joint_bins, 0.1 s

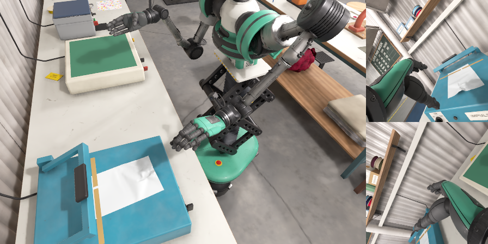R joints 21 6 -9 133 17 -59 101, 534 -76 382, 53 84 9, 84 -51 -18, 96, tips 15 -12 123, 21 106 124, 4 106 125, -13 107 122, -28 104 102. L joints 5 133 -46 131 143 56 -18, 451 483 229, 68 21 -70, -68 -18 -71, 96, tips 15 12 123, 21 -101 126, 4 -106 125, -13 -107 121, -28 -104 102. Torso joints 264. Camera 616 929 844, -23 -65 -73, -95 32 1

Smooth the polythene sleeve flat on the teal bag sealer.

done
